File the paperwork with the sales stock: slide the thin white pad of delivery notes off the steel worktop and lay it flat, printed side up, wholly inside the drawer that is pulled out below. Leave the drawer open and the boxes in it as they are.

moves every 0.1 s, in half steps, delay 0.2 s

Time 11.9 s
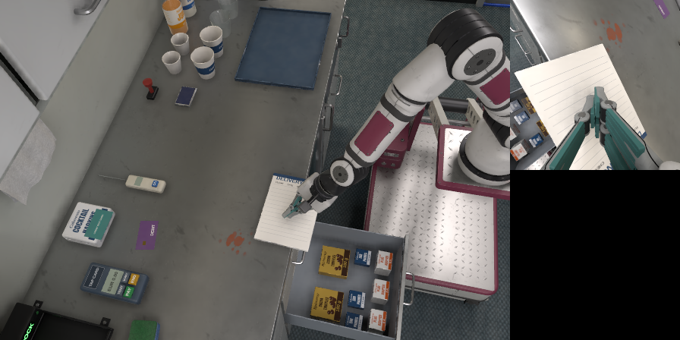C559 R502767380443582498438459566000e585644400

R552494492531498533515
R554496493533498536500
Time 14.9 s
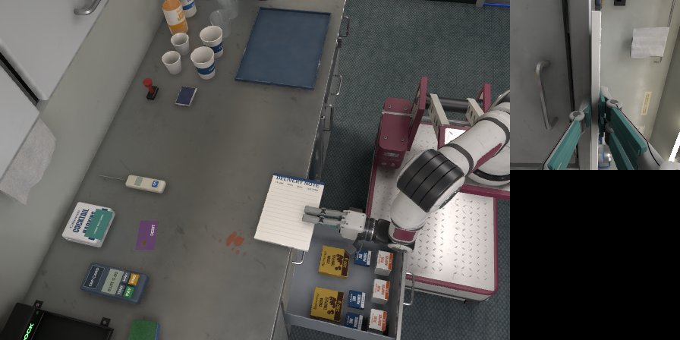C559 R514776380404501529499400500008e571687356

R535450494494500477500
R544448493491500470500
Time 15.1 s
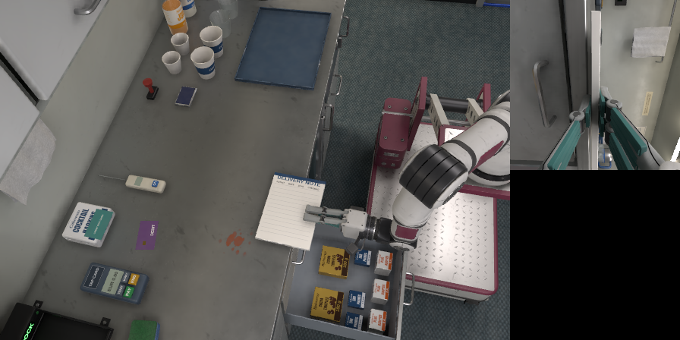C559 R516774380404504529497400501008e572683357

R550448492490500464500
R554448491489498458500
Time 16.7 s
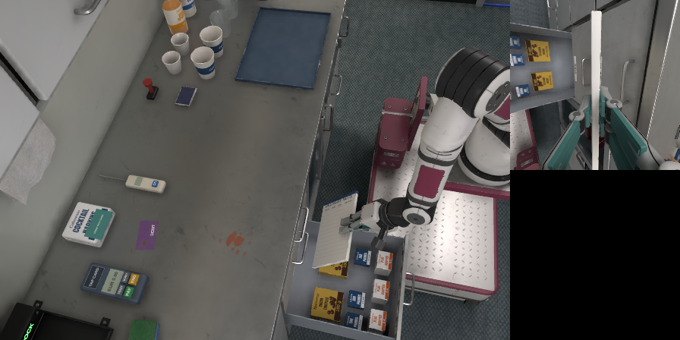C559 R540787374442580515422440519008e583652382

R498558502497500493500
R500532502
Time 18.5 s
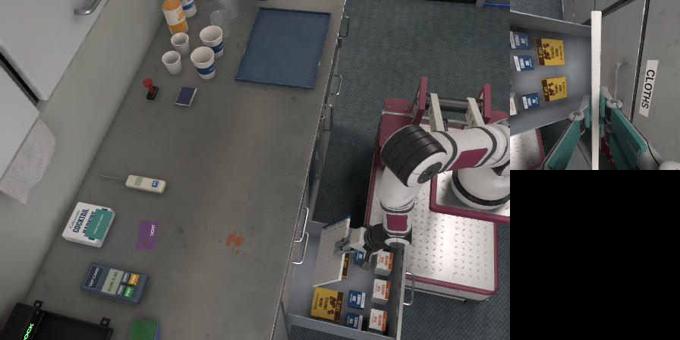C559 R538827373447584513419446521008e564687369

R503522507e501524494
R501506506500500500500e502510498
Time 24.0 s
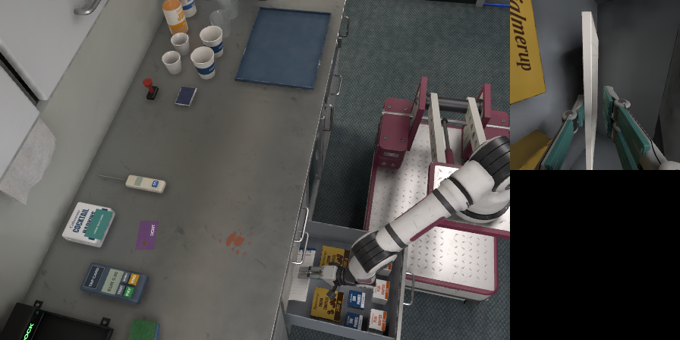C559 R511913381416550522452413513028e558794359

R506512503498500489500
R508522501495500481503
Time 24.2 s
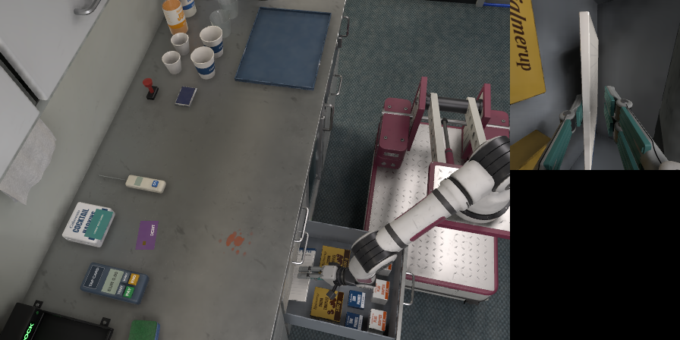C559 R511913381416550522451414513037e558794359

R512526498493500479500
R517526497493500479500
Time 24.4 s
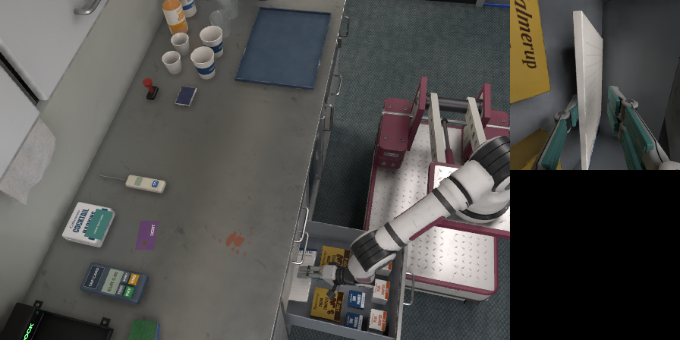C559 R512916381420556521446417514040e557793360

R521520495497500483500
R521512495498500489500
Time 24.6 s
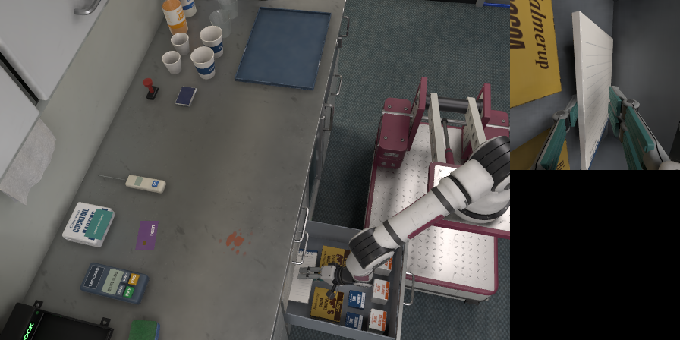C559 R513918381424561520441421516040e556793361

R523504496
R523500496498500498500
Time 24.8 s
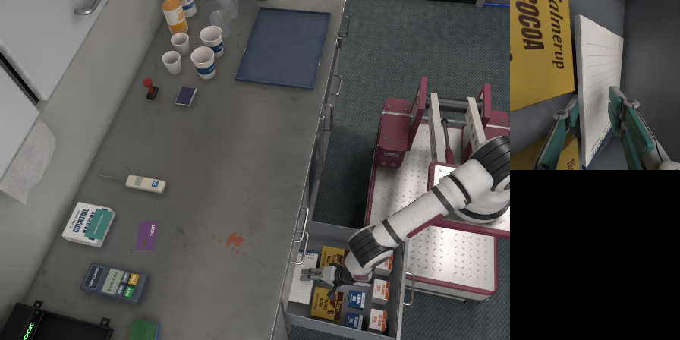C559 R516921380427566519436425517040e556792362

R523500496
R523498496
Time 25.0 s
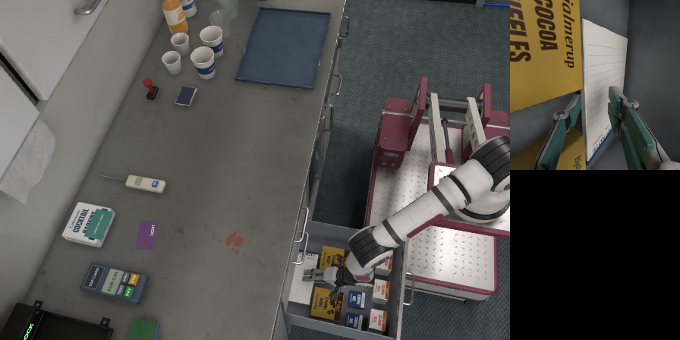C559 R518921380428566519436425517040e556792362

R523496494
R521496495
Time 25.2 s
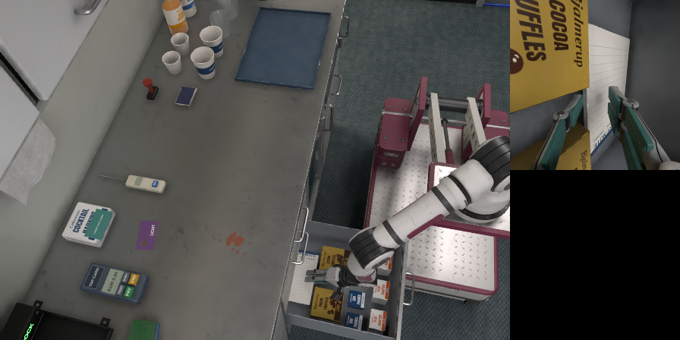C559 R520921379428567519436425517039e556792361

R512496498
hold
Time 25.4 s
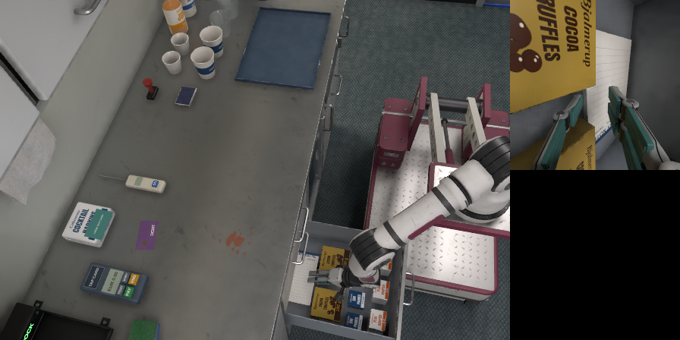C559 R522921379428567519436426517040e557792360

hold
R502494500500500498503
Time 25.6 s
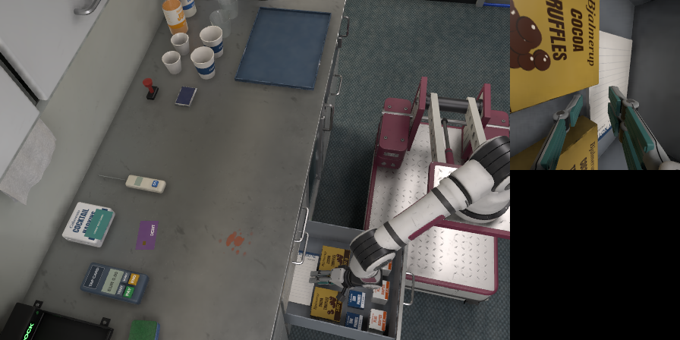C559 R523921378428567519436425517040e557793360

R508474499499500496503
R517452497497500493509
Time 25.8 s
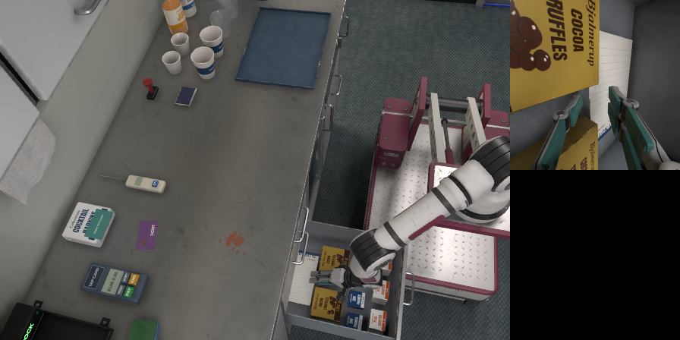C559 R524921378428567519435426517040e557793360

R525432494497500491500
R532418493498500489524
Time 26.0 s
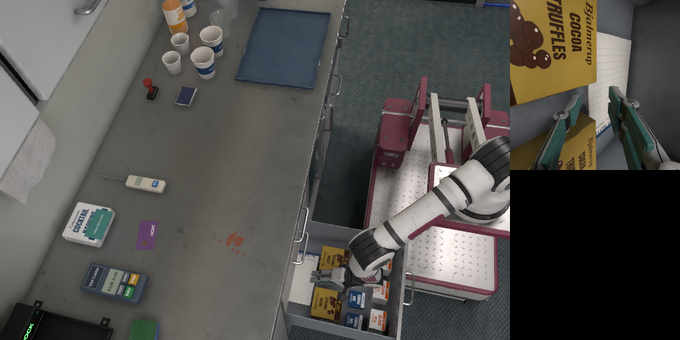C559 R525916378430569518433428518040e554787359

R536404492498500489500
R538398490498500489526
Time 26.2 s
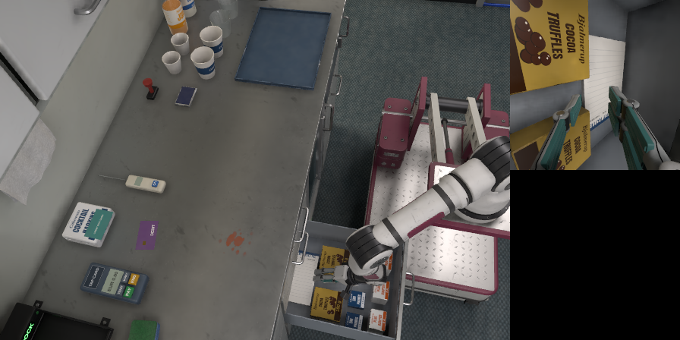C559 R528910377432571518431430518045e553782358

R540396490499500492500
R540396492499500492519
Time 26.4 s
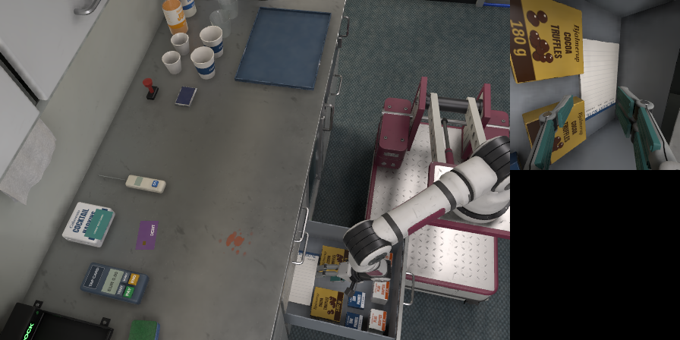C559 R532899376435574517428433519067e550772357

R540398490497500491500
R536406492497502493510
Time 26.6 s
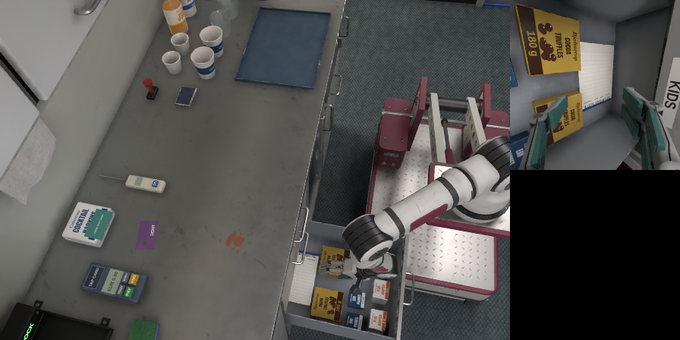C559 R537888375438576517426435519082e549760356

R527428494499502494500
R519450495
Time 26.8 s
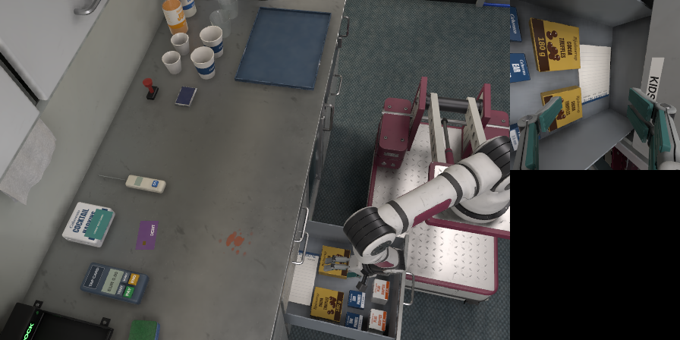C559 R541877374440579515424438520097e549749355

R511472498
hold
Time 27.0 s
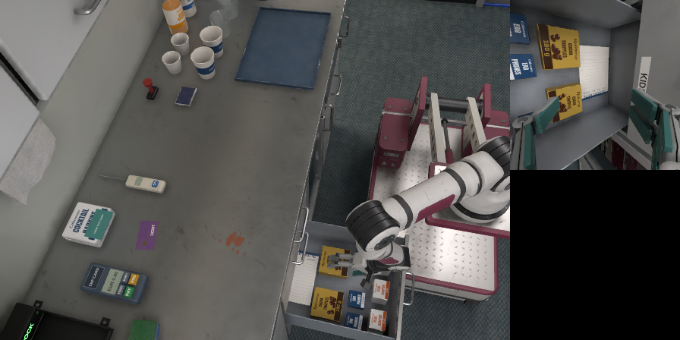C559 R544870373442580515423440521099e550738355

hold
hold
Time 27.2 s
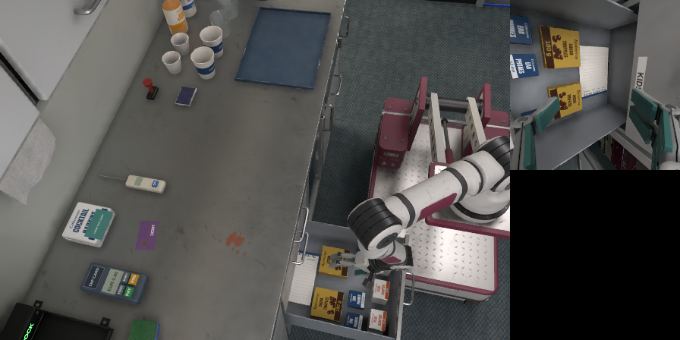C559 R544869373442580516423440521099e550737355

hold
hold
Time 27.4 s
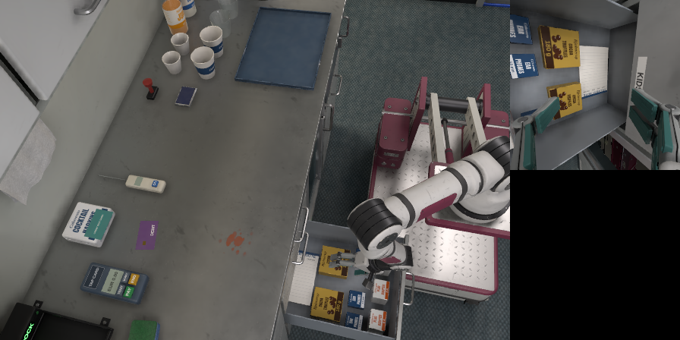C559 R544869373442580516423440521099e550737355

hold
hold
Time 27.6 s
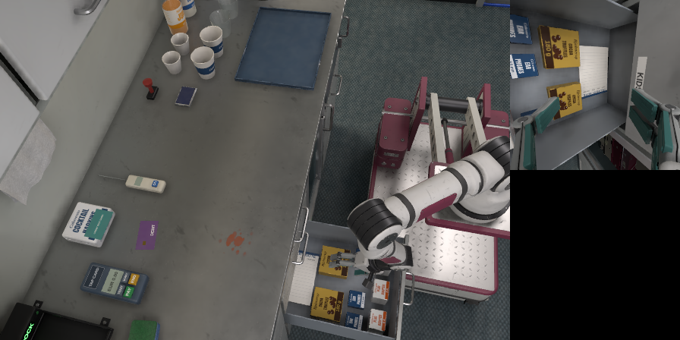C559 R544869373442580516423440521099e550737355

hold
hold
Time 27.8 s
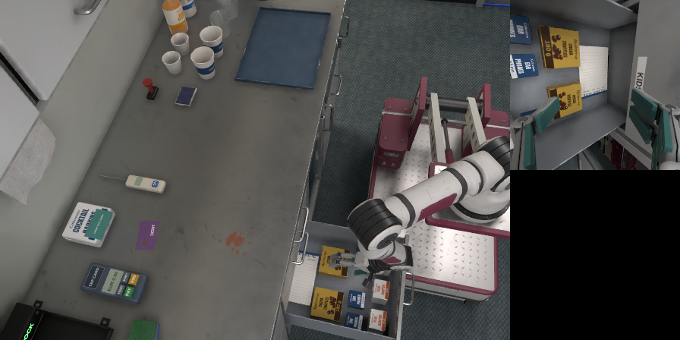C559 R544869373442580516423440521099e550737355

hold
hold
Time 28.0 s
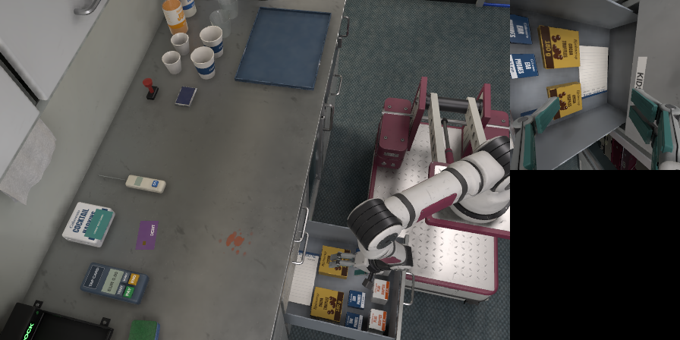C559 R544869373442580516423440521099e550737355

done
